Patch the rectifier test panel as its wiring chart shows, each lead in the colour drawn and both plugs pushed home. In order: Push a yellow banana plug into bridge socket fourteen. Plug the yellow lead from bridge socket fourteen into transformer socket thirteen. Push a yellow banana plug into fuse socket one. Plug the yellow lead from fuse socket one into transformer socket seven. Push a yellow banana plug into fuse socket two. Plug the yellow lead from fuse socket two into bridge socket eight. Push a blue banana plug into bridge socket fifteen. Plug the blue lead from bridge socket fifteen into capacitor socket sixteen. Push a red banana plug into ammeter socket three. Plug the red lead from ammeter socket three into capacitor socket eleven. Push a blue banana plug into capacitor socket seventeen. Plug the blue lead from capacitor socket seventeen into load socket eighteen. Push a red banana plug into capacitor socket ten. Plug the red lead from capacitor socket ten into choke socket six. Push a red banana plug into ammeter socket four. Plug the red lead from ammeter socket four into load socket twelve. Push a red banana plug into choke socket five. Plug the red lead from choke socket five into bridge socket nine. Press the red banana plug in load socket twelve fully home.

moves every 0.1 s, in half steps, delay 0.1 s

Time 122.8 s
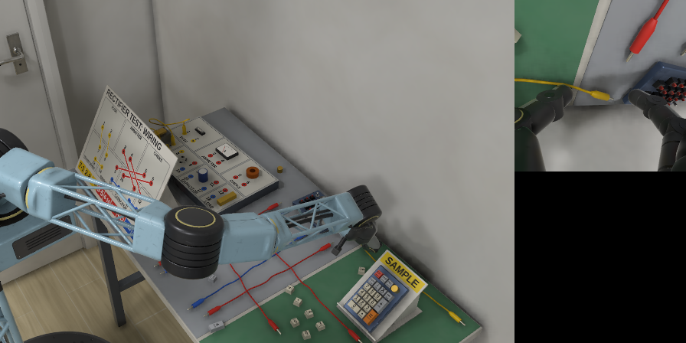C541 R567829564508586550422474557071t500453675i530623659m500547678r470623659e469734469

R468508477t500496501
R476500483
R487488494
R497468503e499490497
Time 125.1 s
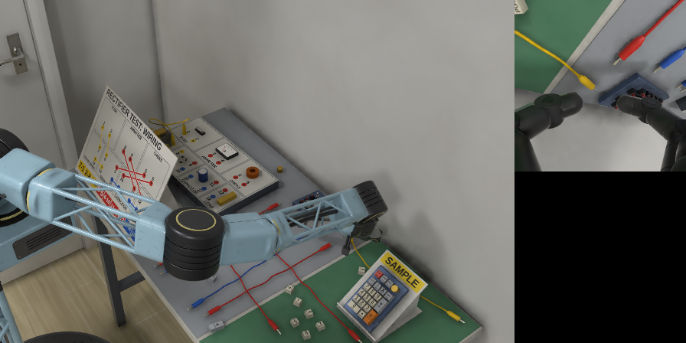C541 R564826566494586551405480523035t500468656i530622659m500527660r470622659e471738475

R512522515501472492500t500505502m500495500
R515522513502474494500t500507501m500496500
R515522513502478494500t500505500
R513522511502482494500t500504500m500498500
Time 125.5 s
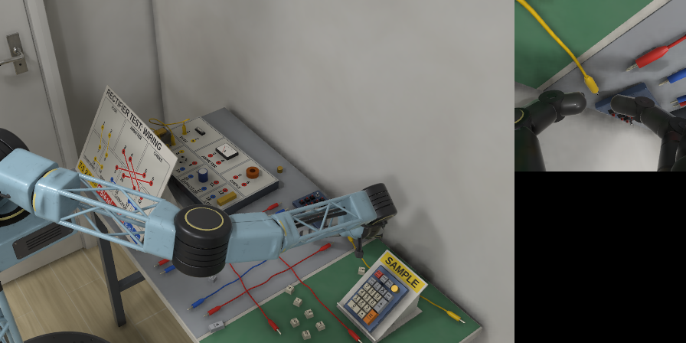C541 R566830569489586550401484504024t500473658i530622659m500521660r470622659e474745483

R508516507t500503500
R505506504501496498500t500504500
Rt500501499i500502498m500495498r500502498
Rt500501500i500503497m500499500
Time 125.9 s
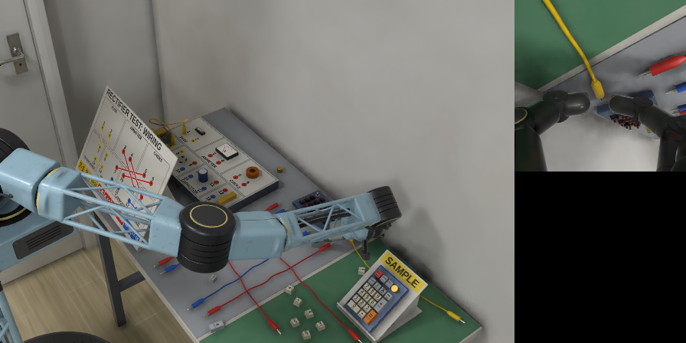C541 R568832570488585550401486499019t500477658i530622660m500519660r470622659e475747486

Rt500501499i500503497m500498499
R499506502t500501500i500504496m500502501r500504496
R501514503i500505496
R502522501
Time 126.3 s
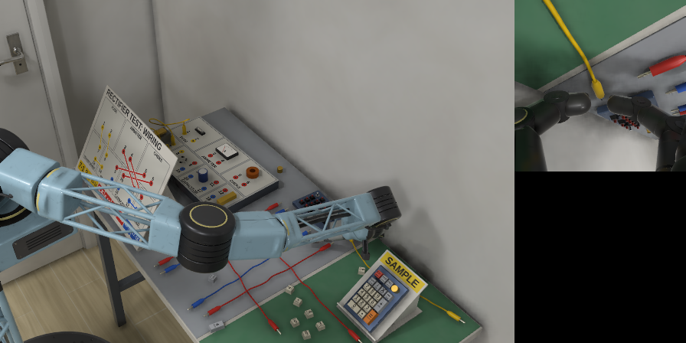C541 R568833570488586550401486499018t500477658i530622659m500519660r470621660e475747487

R503522499i500503497r500503497
R501518498
hold
Rr500503497
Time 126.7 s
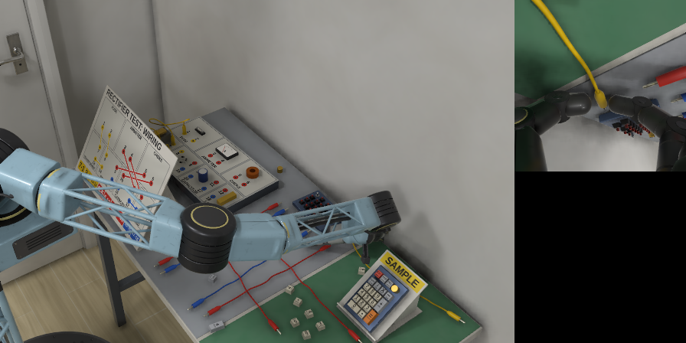C541 R568836570488585550401486499018t500478657i530625656m500520660r470621661e475749488

Rt500501501m500498500r500504496
Rt500504501m500495500
hold
Rt500504501m500495500
Rt500503501m500495500
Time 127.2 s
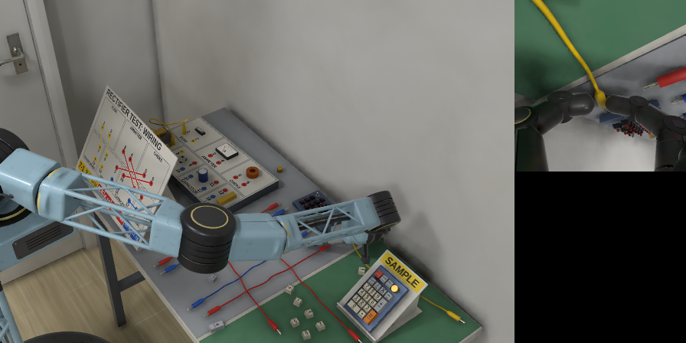C541 R568836570488586550401487499009t500482657i530625656m500515660r470620661e475749488

R497504501499500502500t500503501m500495500
Rt500503501m500499500
Rt500501499i500497502m500496497r500503497
R499506504i500495504m500495496r500502498
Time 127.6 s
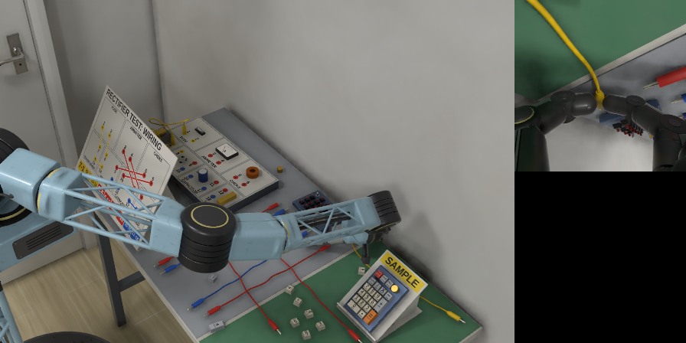C541 R568836570488586550401486500005t500484658i530624657m500512660r470620661e475749488

R499504504t500503498i500494505m500492496r500501499
R499500504
R497500501t500504499i500496504m500492497r500501499
R497498501i500495504m500492496
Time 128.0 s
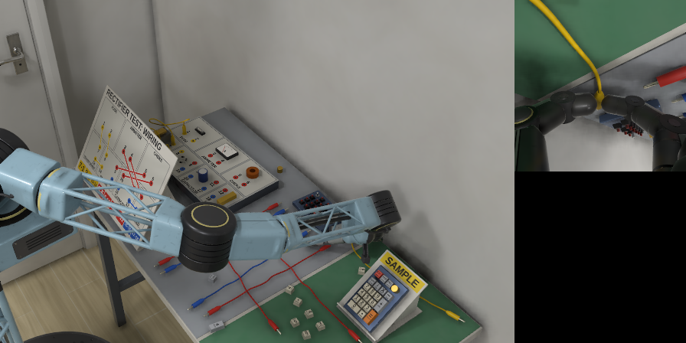C541 R568836570488586550401486500004t500484657i530619662m500511659r470617664e475749488

R498492499t500505498i500495504m500491496r500501499
R500484500t500506497i500497502m500490496
R501470498t500507496i500496503m500490495r500501499
R501464498t500508496i500494504m500489494r500499500
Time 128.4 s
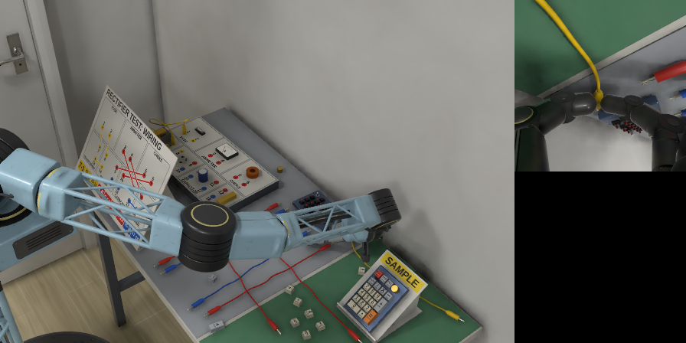C541 R568833570487586550401486500003t500483658i530614666m500510660r470614666e475747488

R501472498t500509495i500493505m500488493r500499501
R500488500t500510495i500493504m500487493r500499500
Rt500510494i500494504m500486492r500500499
Ri500495503r500499500
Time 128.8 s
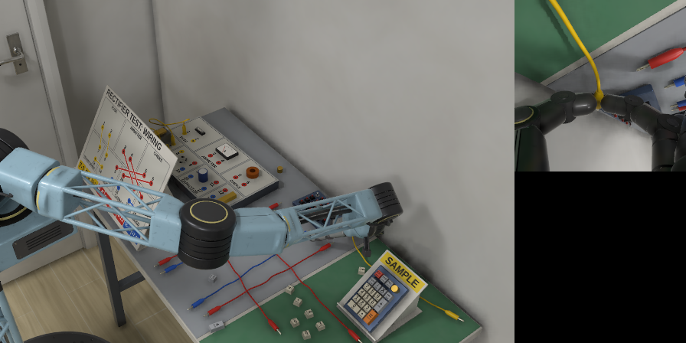C541 R568830570488586550401486500003t500484658i530605671m500511660r470608670e475745487

Ri500494503r500501499
Rt500510494i500496502r500503498
Ri500497502
Ri500496502
R499500502i500498501
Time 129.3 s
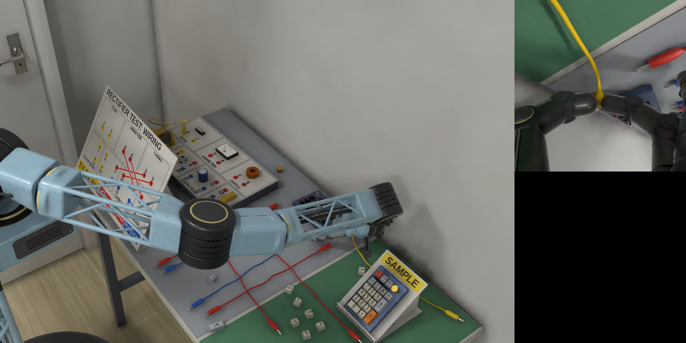C541 R568830570487586550401486500003t500484658i530600674m500511660r470604673e475745487

hold
Ri500499500r500503498
hold
hold
R496460499501502492500i500498501e491478465
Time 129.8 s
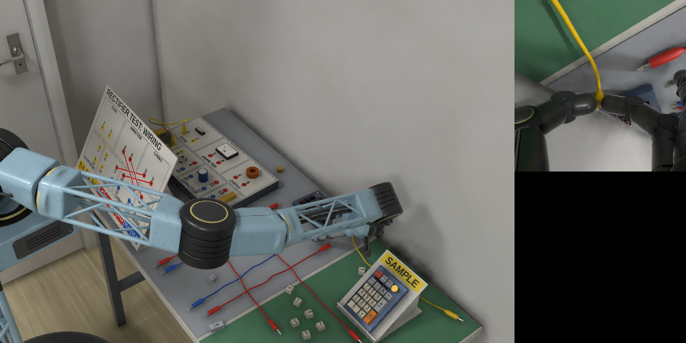C541 R568830570487586550401486500003t500484658i530596676m500511660r470605672e475745487

R493420496499502485500e484450442
R493392496499502477500t500511493m500484491e477428429
R496394505498502474500i500499500m500485491
R500398513496504469500t500510494m500486492
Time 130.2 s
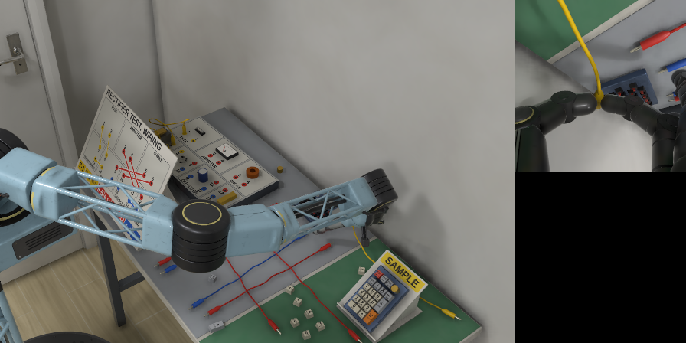C541 R567815570498587550400497501003t500484658i530595677m500511660r470605672e471732475

R503394516495504465500e473408455
R503392516494504462500t500512492m500483489e474410464
R505394516493506464500t500514491m500480487e473406474
R502392518490508467500t500511493i500499501m500484491r500502498e473390491
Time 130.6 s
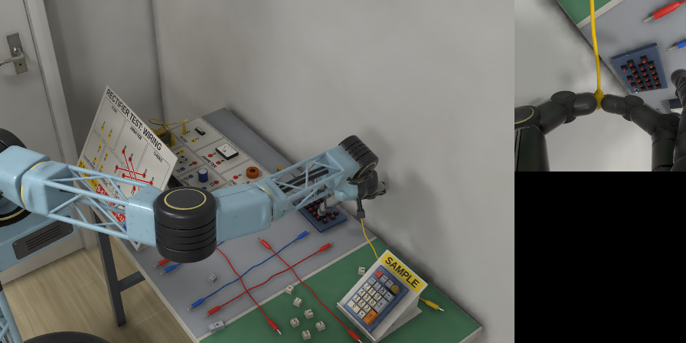C541 R569794573521587545402522503003t500484658i530594676m500511660r470605672e466713468

R499394521491510470500i500499500e475384506
R497400520489510475500r500503498e475388517
R496410518489512482500i500501500m500486492e478400527
R494418517489516488500e480406535
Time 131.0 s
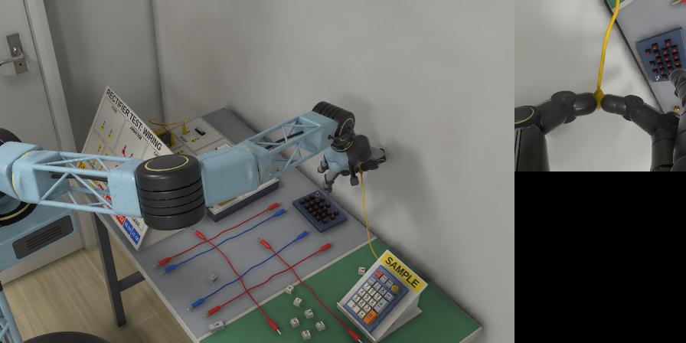C541 R569774576540583537409541508003t500484658i530593677m500511661r470602674e461691470

R492424516489518494500i500501500r500505497e483414543
R491428514490520499500m500484491e485424546
R490432511493522502500t500513491m500481488e485434544
R487436513497524508500t500510493i500499500m500485491r500501499e487446540
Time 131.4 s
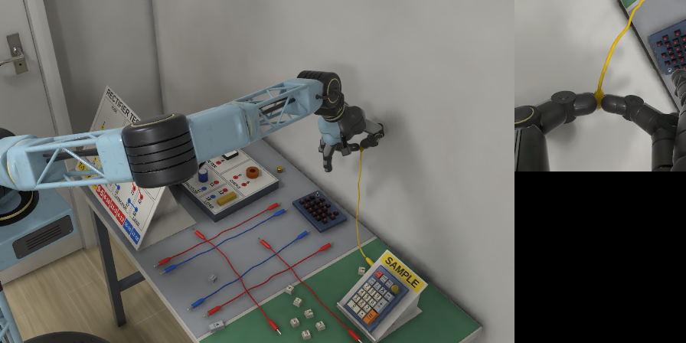C541 R568759578548584526412545516003t500484658i530594677m500511661r470607671e458675479

R484438511500526513500t500512492m500483489e490458535
R482442511504528518500t500514491m500480487r500501499
R480446510509530522500t500516489i500501500m500477484r500498501
R478448509511532525500t500517488m500474482r500496502
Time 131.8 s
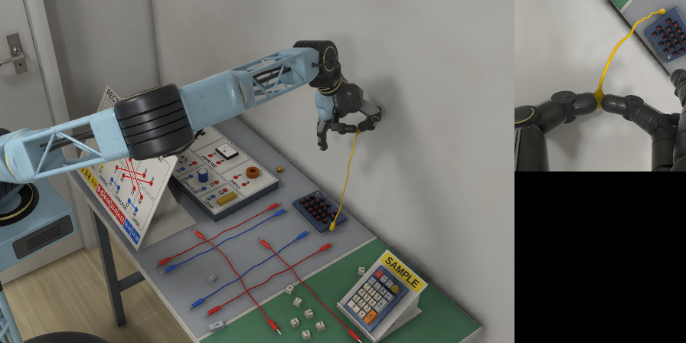C541 R564747581544588519413536533003t500484658i530593677m500511661r470607671e456668485

R475450511511534525500t500519486m500472479
R469458517509534524500t500520485m500470478r500496502
R458468524507534523500r500496502e498482531
R448478529505534523500r500496502e498482531
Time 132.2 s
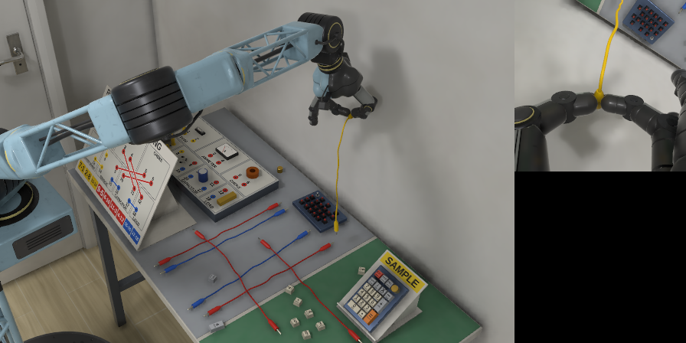C541 R559738583533593516419519556003t500484658i530595677m500511661r470602673e455664490

R439486537505534523500
R435490542504536525500m500471478r500497501
R435492542504536525500
R435492542502536524500r500497501
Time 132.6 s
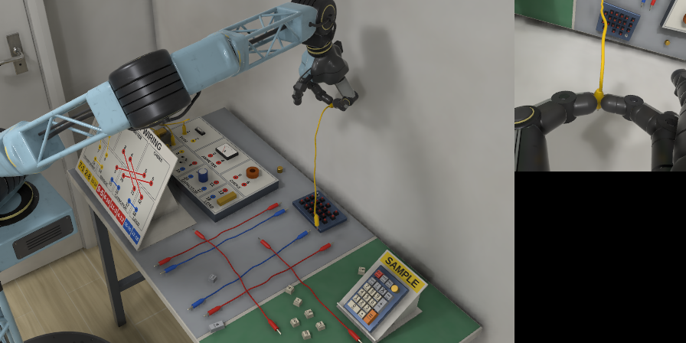C541 R546735590522597513434505575003t500484658i530594677m500511661r470598675e454659497

R435492542501536522500e497484535
R433490543501536522500
R434494541499536523500
R436494540499534523500
